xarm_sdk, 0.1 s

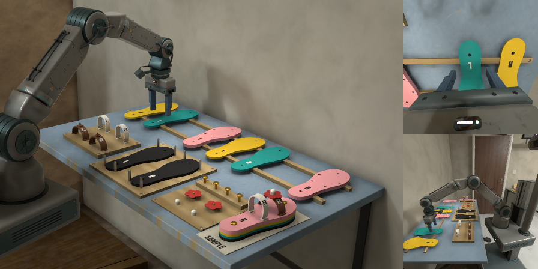R 671 8 58, -1 0 -100, 14 99 0, 71. Base. Camera -775 -1236 719, 75 55 -37, 60 -80 3
arm.set_servo_cartesian([671.3, 8.3, 58.4, 180.0, -0.4, 172.2])
arm.set_gripper_position(547)
base.move(0.0, 0.0, 0.0)

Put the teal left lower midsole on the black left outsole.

arm.set_servo_cartesian([671.4, 8.3, 55.3, 180.0, -0.4, 172.2])
